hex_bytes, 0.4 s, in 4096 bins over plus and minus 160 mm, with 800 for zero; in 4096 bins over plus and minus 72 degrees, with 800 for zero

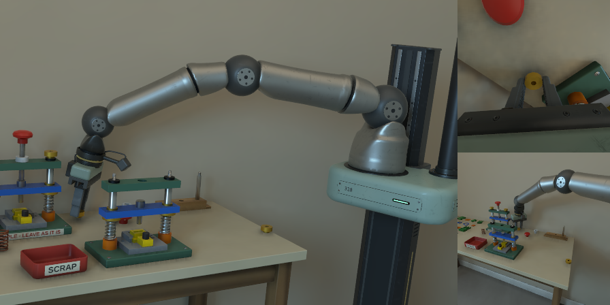R -325 477 1550, -17 98 2, -10 0 -99, 29. Base. Camera 1304, 2 19 98, 100 -9 0

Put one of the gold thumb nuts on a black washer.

93AA1A4DE7F77FE7DAFFF800800800
